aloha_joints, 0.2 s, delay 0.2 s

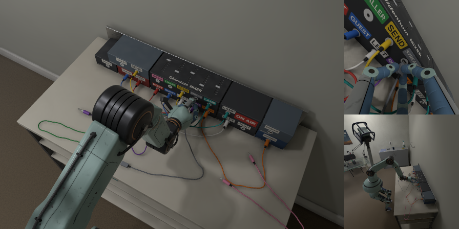R joints 4 48 108 -4 -54 66, 656 -41 84, 93 -2 -37, 14 -91 40, 8, tips 0 -14 147, 6 4 144, -11 9 146. Torso joints 234. Base. Camera 63 -262 1046, 46 24 -86, 48 -88 2
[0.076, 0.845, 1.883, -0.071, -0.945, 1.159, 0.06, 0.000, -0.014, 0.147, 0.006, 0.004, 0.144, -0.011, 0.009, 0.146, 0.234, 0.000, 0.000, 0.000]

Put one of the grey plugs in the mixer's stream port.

[0.080, 0.859, 1.850, -0.089, -0.934, 1.171, 0.00, 0.000, 0.002, 0.139, -0.008, -0.005, 0.134, 0.008, -0.004, 0.133, 0.234, 0.000, 0.000, 0.000]
